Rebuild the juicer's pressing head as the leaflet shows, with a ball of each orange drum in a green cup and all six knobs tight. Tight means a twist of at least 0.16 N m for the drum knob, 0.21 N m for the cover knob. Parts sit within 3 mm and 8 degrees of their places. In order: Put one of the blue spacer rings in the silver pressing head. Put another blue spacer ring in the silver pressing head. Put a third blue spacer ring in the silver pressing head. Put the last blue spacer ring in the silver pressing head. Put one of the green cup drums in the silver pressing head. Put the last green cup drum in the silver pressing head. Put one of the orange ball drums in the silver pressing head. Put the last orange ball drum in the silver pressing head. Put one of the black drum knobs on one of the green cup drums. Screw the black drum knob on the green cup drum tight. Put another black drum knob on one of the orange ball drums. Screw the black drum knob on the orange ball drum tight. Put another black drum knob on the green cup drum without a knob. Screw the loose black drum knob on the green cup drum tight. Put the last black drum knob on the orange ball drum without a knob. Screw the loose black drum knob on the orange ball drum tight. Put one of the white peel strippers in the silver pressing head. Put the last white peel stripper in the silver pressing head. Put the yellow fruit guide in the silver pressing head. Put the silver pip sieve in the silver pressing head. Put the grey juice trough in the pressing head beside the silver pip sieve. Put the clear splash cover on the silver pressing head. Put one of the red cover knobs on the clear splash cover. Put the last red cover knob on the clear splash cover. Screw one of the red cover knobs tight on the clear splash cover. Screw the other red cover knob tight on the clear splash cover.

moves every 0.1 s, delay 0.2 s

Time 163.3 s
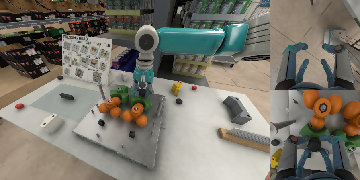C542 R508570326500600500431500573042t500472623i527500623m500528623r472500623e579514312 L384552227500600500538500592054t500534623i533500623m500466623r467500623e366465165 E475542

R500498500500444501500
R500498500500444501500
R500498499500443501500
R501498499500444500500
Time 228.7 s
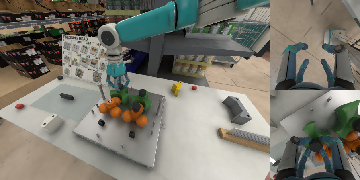C542 R480569336500600499488499401030t500478622i523500622m500522622r479500622e548495320 L384553227500600500538500592054t500534623i533500623m500466623r467500623e366465165 E475542

R499497500500556500500t500507497
R498497500500556500500
R498497499500556500500r511500495
R498497499500556500500i485500493m500486494
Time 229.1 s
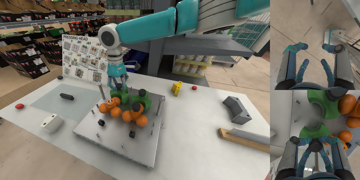C542 R480570336500600499419500441029t500479621i522500622m500521622r480500621e548499319 L384553227500600500538500592054t500534623i533500623m500466623r467500623e366465165 E475542

R498497500500556500500e499504498
R498497500501556500500
R497497500501556500500
R497496500500556500500
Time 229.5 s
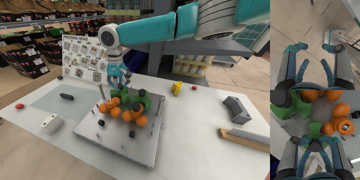C542 R481570336500600499402501520028t500479621i522500622m500521622r480500621e549502318 L384553227500600500538500592054t500534623i533500623m500466623r467500623e366465165 E475542

R497496500500556501500
R497496500501556501500
R497496500501556500500
R497496500500556500500
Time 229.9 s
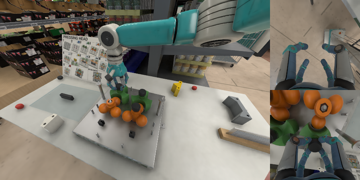C542 R481570336500600500448501585028t500479622i521500622m500520622r479500621e549506316 L384553227500600500538500592054t500534623i533500623m500466623r467500623e366465165 E475542

R497496500500556500500e498507495
R497496500501556500500i487499494m500487494e498507495
R497496501501556501500e498508494
R497496501501556501500
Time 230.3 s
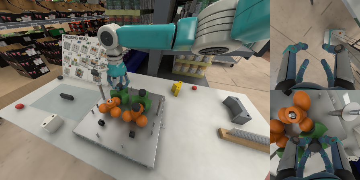C542 R481570336501600499527500596029t500479622i521500621m500521622r479500621e549510313 L384553227500600500538500592054t500534623i533500623m500466623r467500623e366465165 E475542

R497496501500552501500
R497496501500533500500i487499495
R497496501501513500500i487499495m499486494
Ri487499495m499486494
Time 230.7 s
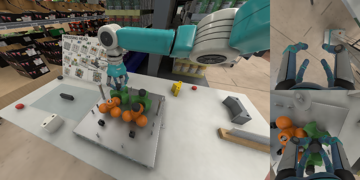C542 R481570336500600499586500551029t500479621i521500621m500521622r479500621e548514310 L384553227500600500538500592054t500534623i533500623m500466623r467500623e366465165 E475542

Ri487499494m499486493r513499494
Rt500505498i490499496m499489495r510499496
R497496501500500501500t500502500i497500499m500496499r504500499
R497496501500497501500t500499500i501500500m500501500r499500500
R498496501500477501500t500498500i502500500m500502500r498500500
R498497500500455501500t500496500i503500500m500503500r497500500
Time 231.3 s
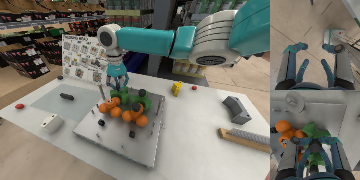C542 R481570336500600500589500546029t500479622i521500622m500522622r478500622e548515309 L384553227500600500538500592054t500534623i533500623m500466623r467500623e366465165 E475542

R499498500501445500500t500497500i503500500
R501498500501443500500m500500499r500500499e502487510
R501498501500443500500
R501498500500443500500r502500499
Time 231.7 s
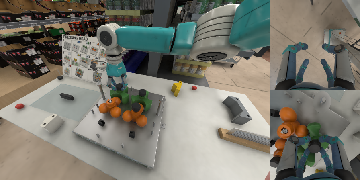C542 R480570336500600500554500584037t500476622i523500622m500526623r473500623e548512311 L384553227500600500538500592054t500534623i533500623m500466623r467500623e366465165 E475542

R500499499500443500500
R500498500500444500500
R501498500500444500500
R501498500500443500500
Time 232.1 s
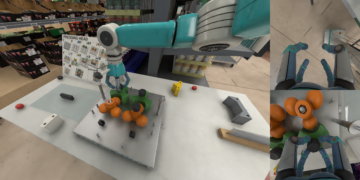C542 R480569336500600500473500596037t500475622i525500622m500526622r473500622e549507315 L384553227500600500538500592054t500534623i533500623m500466623r467500623e366465165 E475542

R501499499500443500500e500489506
R501499500500444500500t500502499
R500498500499444500500
R500498499499443500500
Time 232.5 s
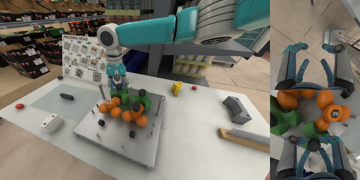C542 R480570336500600500411500545038t500474622i525500622m500526622r475500621e549503317 L384553227500600500538500592054t500534623i533500623m500466623r467500623e366465165 E475542

R500498500500443501500
R500498500500443501500
R501498499500444500500t500502500
R501498500500444500500t500501500e499490504
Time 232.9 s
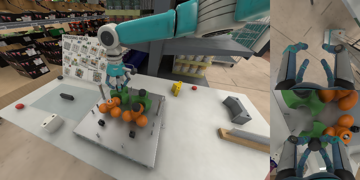C542 R480570336500600500407500464037t500475621i525500622m500526622r475500621e548500318 L384553227500600500538500592054t500534623i533500623m500466623r467500623e366465165 E475542

R500499500500443501500
R500498500500443501500
R501498499500444500500
R501498499500448500500t500500502i498500501m500498501r501500502
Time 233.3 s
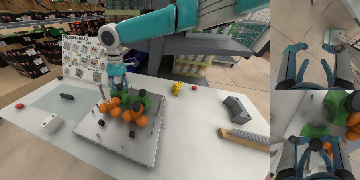C542 R480569336500600500464500407036t500476621i526500622m500526622r475500621e548497320 L384553227500600500538500592054t500534623i533500623m500466623r467500623e366465165 E475542

R500498499500467500500t500504502i501500501m500494501r505500502
R500498499500492500500t500501500i495500499m500496499r503500500
R500498499500521500500t500506497i488500496m500489496r511500496
R500499500501544500500t500508496i484500494m500485494r513500494
